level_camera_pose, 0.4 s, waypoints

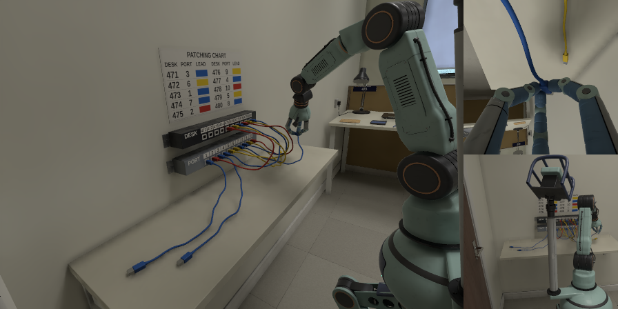R 289 278 1057, 6 89 45, -58 -33 74, 9, tips 0 -9 147, 17 10 145, -8 4 146. Base. Camera 413, -2 33 94, 100 6 0
R572569514506589545442467574009t500500500i500500500m500500500 B500500500

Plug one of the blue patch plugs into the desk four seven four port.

R572566474503587549419474552000t500505498i485490491m506502498
